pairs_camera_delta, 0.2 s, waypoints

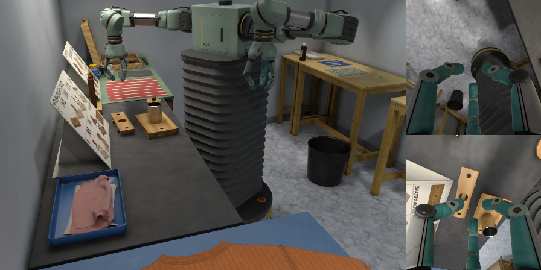R -369 -255 1512, 1 91 42, 98 -9 17, 34, tips 0 -26 145, 22 12 145, -21 12 145. L 196 -169 1162, 1 91 42, -98 10 -18, 36, tips 0 26 147, 23 -14 147, -22 -13 147. Base. Camera 607, -1 -91 -42

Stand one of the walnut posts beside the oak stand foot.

R: position x=-71 y=-27 z=+31 rotation rx=+0.2 ry=+1.2 rz=+0.9 grip=+4 thumb thumb_x=+0 thumb_y=-2 thumb_z=+1 index index_x=+3 index_y=+2 index_z=+1 middle middle_x=-3 middle_y=+2 middle_z=+1 | L: position x=+0 y=+0 z=+0 grip=-1 index index_x=+0 index_y=+0 index_z=+0 middle middle_x=+0 middle_y=+0 middle_z=+0
